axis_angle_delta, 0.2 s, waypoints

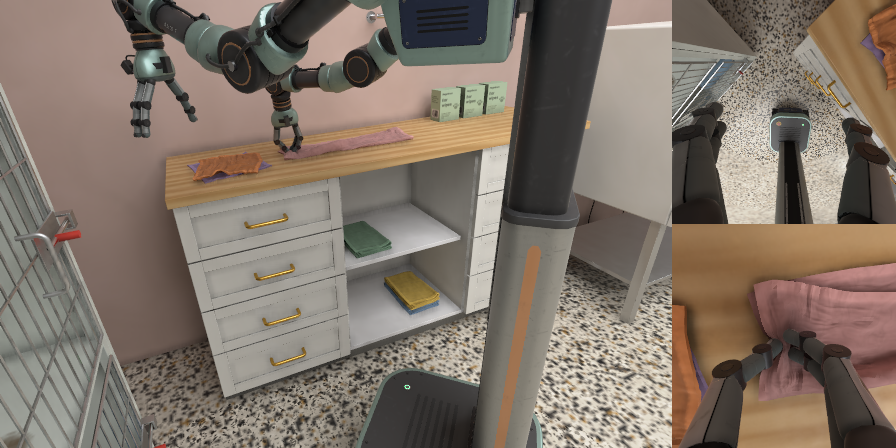R 646 -411 903, 7 -21 -98, -75 -65 8, 3, tips 0 -11 147, 12 7 148, -12 12 147. L 639 92 1100, 0 0 -100, 0 -100 0, 126, tips 0 75 145, 12 -74 147, -12 -74 147. Camera -54 730 1249, 39 -81 -44, -91 -40 -7

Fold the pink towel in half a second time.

right position: -0.2 -0.1 0.0; rotation: 0.34 0.93 0.12 0.2; gripper: 0.0; thumb: 0.0 0.8 -0.4; index: 0.0 -0.8 -0.3; middle: 0.0 -0.6 -0.3
left position: 0.1 0.0 0.0
